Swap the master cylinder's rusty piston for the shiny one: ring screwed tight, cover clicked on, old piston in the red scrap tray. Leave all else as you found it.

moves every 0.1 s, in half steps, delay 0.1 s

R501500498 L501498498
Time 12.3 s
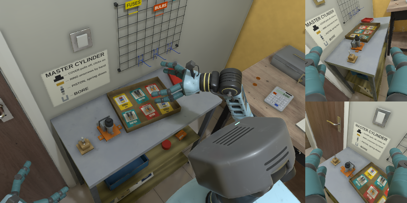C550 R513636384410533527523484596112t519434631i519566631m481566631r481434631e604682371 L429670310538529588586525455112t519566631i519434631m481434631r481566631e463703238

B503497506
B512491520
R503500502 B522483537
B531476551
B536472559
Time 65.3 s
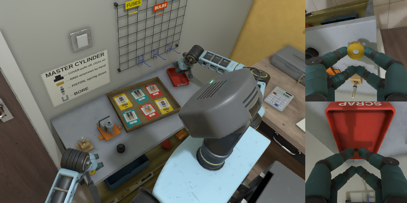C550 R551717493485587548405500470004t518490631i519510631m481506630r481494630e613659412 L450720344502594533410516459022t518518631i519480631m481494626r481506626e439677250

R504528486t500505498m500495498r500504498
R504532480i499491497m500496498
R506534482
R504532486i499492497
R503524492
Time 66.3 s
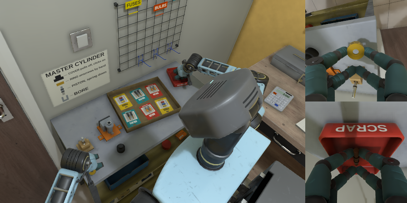C550 R552727490485587548405500470004t518490631i519511631m481506630r481494630e613661411 L450720344502594533410516459022t518518631i519480631m481494626r481506626e439677250

R500500500t500503499i500496499m500498499r500502499
R500498500t500499500i500500501m500499500r500499500
R500490497t500498500i500502500m500502500r500498500
R501480492t500496500i500504499m500504500r500496500
R503462476t500491500i500509499m500510500r500490500
R499450459500496500500m500510501
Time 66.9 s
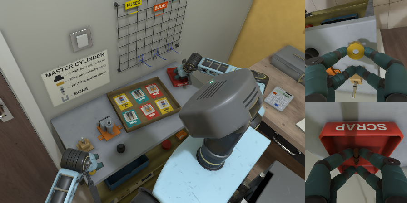C550 R552726490485587548405500470008t518488631i519513631m481508630r481492630e613660411 L450720344502594533410516459022t518518631i519480631m481494626r481506626e439677250

R473448428497490497500t500495500i500504500m500508501r500492501
R442456402495480494500
R414466384494474492500m500503500
R399472376492470491500 L499500498
R392474374492468491500r500499500
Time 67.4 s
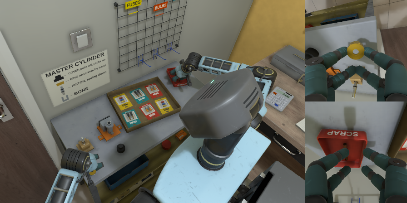C550 R545717476484588545407502462022t518481631i519519631m481518631r481482631e617653411 L450720344502594533410516459022t518518631i519480631m481494626r481506626e439677250

R391476372492468491500
R391476372494466492500
R392476371492466494500
R392476371492466494500
R391474372493466495500
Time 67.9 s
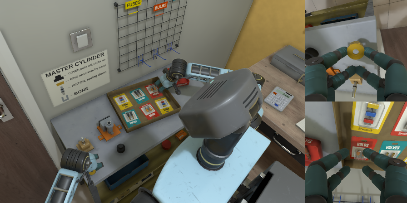C550 R523712450480591537419506442022t518481631i519519631m481519631r481481631e608664413 L450720344502594533410516459022t518518631i519480631m481494626r481506626e439677250

R391476372493466495500
R392476371495466497500
R395476371495466497500
R395476371495466497500
R395476371495466497500
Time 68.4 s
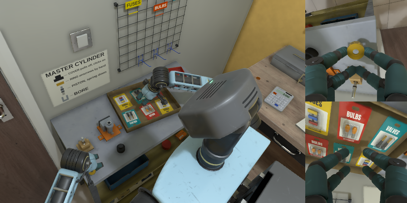C550 R500708424476593527435505424022t518481631i519519631m481519631r481481631e587676415 L450720344502594533410516459022t518518631i519480631m481494626r481506626e439677250

R395476371496466498500e371512484
R395474371494466500500e373490487
R397476373496466501500e377478482
R393478375496466501500e377478471
R392482379496466501500
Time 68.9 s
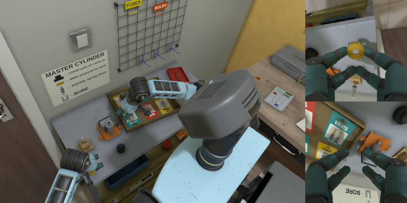C550 R478703398472594518455504411022t518481631i519519631m481519631r481481631e561678412 L449720344502594533410516459022t518518631i519480631m481494626r481506626e439677250

R383492387496464501500
R375502399495466504500
R369518420497466505500
R371530444497470505500
R390536470497476505500
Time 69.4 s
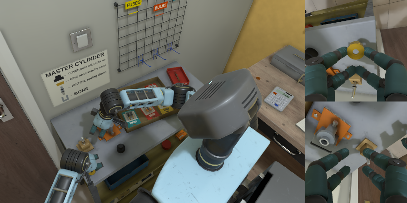C550 R453702375469595509477502403022t518481631i519519631m481519631r481481631e536673401 L449720343502594533410516459022t518518631i519480631m481494626r481506626e439677250

R418534491498484504500
R453522501
hold
R495504504
hold
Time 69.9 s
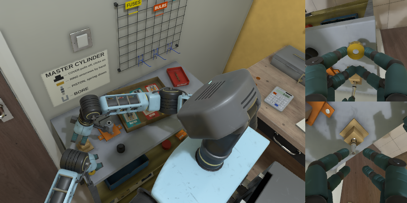C550 R436708371468594504489501401022t518481631i519519631m481519631r481481631e526670392 L449720343502594533410516459022t518518631i519480631m481494626r481506626e439677250

hold
hold
hold
R495512507500500503500
R488524510
R485536510
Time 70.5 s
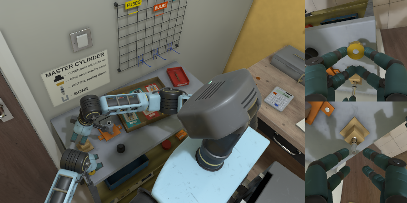C550 R436708372466594504489501401022t518481631i519519631m481519631r481481631e526670392 L449720343502594533410516459022t518518631i519480631m481494626r481506626e439677250

R487538506498500501500
R493528504
hold
hold
hold
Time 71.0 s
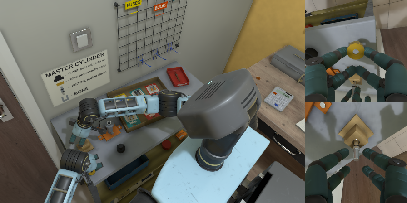C550 R433715373466594504489500401022t518481631i519519631m481519631r481481631e526671390 L449720343502594533410516459022t518518631i519480631m481494626r481506626e439677250

R503498500
hold
Rt500506500i500496500m500495500r500505500
hold
Rt500506500i500496500r500505500
Rt500506500i500496500m500495500r500505500
Rt500506500i500496500m500495500r500505500
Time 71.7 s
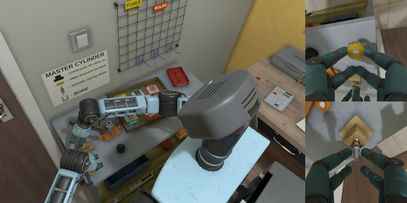C550 R433715373466594504489500401013t518486631i519516631m481515631r481485631e526671390 L449720343502594533410516459022t518518631i519480631m481494626r481506626e439677250

Rt500506500i500496500m500495500r500505500
Rt500501499i500501500m500495500r500505500
Rt500500499m500495500r500505500
Rm500495500r500505500
Rt500502499i500498499m500499499r500501499
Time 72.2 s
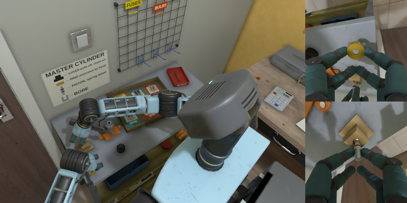C550 R433715373466594504489500401009t518490631i519515631m481508631r481492631e526671390 L449720343502594533410516459022t518518631i519480631m481494626r481506626e439677250

Rt500505498i500492497m500495497r500505497
Rt500506498i500491497m500494497r500507496
R503490500r500506497
R503474500
R503456500
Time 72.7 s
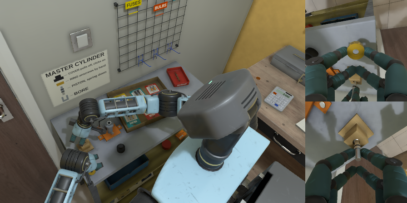C550 R433715373466594504489500401005t518492631i519513631m481507630r481494630e526671390 L449720344502594533410516459022t518518631i519480631m481494626r481506626e439677250

R504444499m500494497r500506497
R516438510500504500500t500505498i500492497
R536434527500510500500r500507497
R564430550500520500500m500494497
R589428571500526500500t500506497i500490496m500492496r500509496
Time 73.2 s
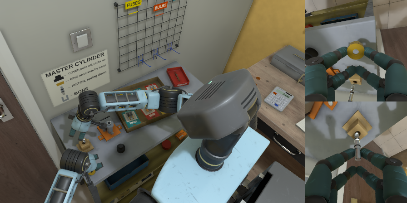C550 R435704374466594504487500401005t518492631i519513631m481506630r481494630e526668393 L449720343502594533410517459022t518518631i519480631m481494626r481506626e439677250

R606430583500532500500t500508497i500488496m500490496r500510496
R614436590499534498500i500487495m500489495r500512495
R600462577500530497500t500509496i500485494m500487494r500513494
R574498555500522497500t500509495i500485493m500487493r500514492
R543520532t500510495i500484493m500486493
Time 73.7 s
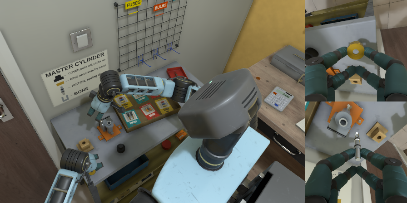C550 R454691390466594511467499406004t518493631i519513631m481506630r481495630e540668407 L449720344502594533410516459022t518518631i519480631m481494626r481506626e439677250

R520520514r500514493
hold
hold
hold
hold
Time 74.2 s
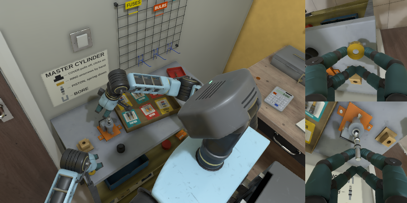C550 R459694394468594513462500408003t518493630i519513630m481506630r481495630e545670409 L449720344502594533410516459022t518518631i519480631m481494626r481506626e439677250

R503500500
R501502502
R503506503
R503508500
R503508500
R503510500
R503512500
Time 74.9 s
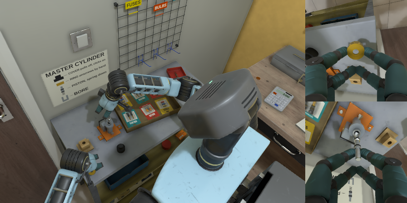C550 R459695395468594513462500407003t518493630i519513630m481506630r481495630e545670409 L449720344502594533410516459022t518518631i519480631m481494626r481506626e439677250

R504514499
R503514497
R503510497
hold
hold
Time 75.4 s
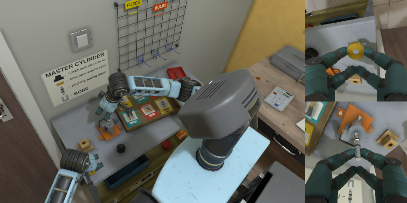C550 R459698394468594513462500408003t518493630i519513630m481506630r481495630e546672409 L449720344502594533410516459022t518518631i519480631m481494626r481506626e439677250

hold
R503502500t500508497i500486494m500488494r500512494
R503504500499502498500t500504499i500493498m500494498r500506498
R506510498491514489500t500499500i500501500m500501500r500499500
R509516495481528477500t500498500i500503500m500503500r500497500
R513524491474544464500t500496500i500504500m500504500r500496500
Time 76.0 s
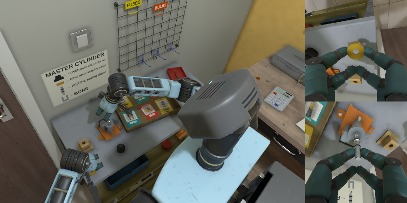C550 R460699394470595512460499408005t518492631i519513631m481507630r481494631e545672408 L449720344502594533410516459022t518518631i519480631m481494626r481506626e439677250

R516532491474550457500t500486500i500513500m500513500r500485500e452482475
R516540491478544461500t500471499i500528499m500525500r500474500
R513544494487532472500t500465500i500535500m500535501r500464501
R510550497493518485500i500524500m500529500r500471500
R507554499i500510500
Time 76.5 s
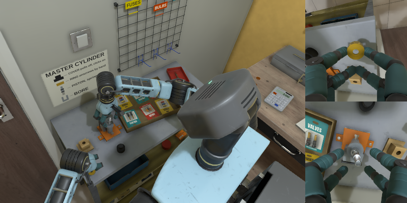C550 R462706393497600501435499424055t518466631i519537631m481529631r481471632e537670404 L449720344502594533410516459022t518518631i519480631m481494626r481506626e439677250

R506552500t500496500
R503546500
R503542500
R503540500
R503538500
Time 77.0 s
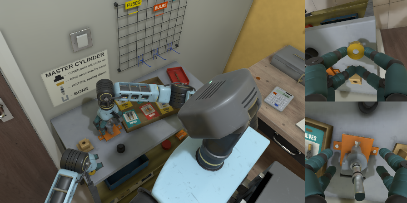C550 R463716393500600500432500427079t518453631i519547631m481547631r481453631e538674402 L449720344502594533410516459022t518518631i519480631m481494626r481506626e439677250

R503538500
R503540500
R503550500
R503556497
R504568499
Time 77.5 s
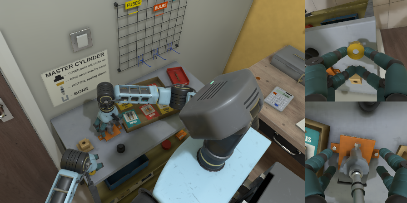C550 R463720393500600499432499426079t518453631i519547631m481547631r481453631e538674401 L450719343502594533410516459022t518518631i519480631m481494626r481506626e439676250

R498502504500500500500
hold
R495504504
hold
hold
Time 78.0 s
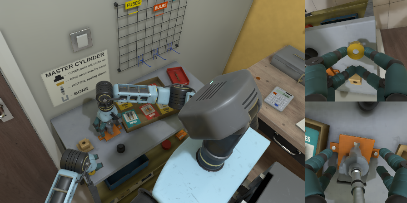C550 R462720393501600497432498427079t518453631i519547631m481547631r481453631e537674401 L449720344502594533410517459022t518518631i519480631m481494626r481506626e439677250

hold
hold
hold
R503504503
R502504506
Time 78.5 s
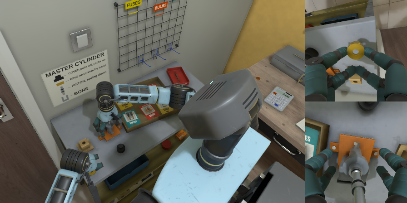C550 R462720393500600498432499427079t518453631i519547631m481547631r481453631e538674401 L449720343502594533410516459022t518518631i519480631m481494626r481506626e439677250

R502504509
R502504509
R502504509
R502502509
hold
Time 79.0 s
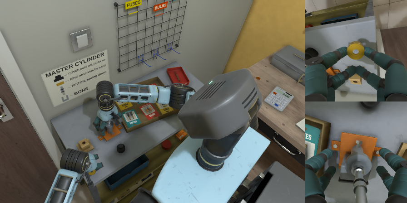C550 R462720395500600498432499427079t518453631i519547631m481547631r481453631e538674402 L449720344502594533410516459022t518518631i519480631m481494626r481506626e439677250

hold
hold
R503500500
R502504499
R500510500
R500514500
